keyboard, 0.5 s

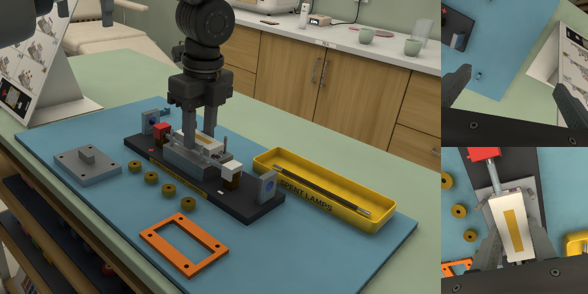R -16 326 631, 0 100 0, 70 0 71, 37. L -259 161 809, 0 100 0, -87 0 49, 110. Camera 1258, 3 48 88, 100 -7 0

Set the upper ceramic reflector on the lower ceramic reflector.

R> f8 x10
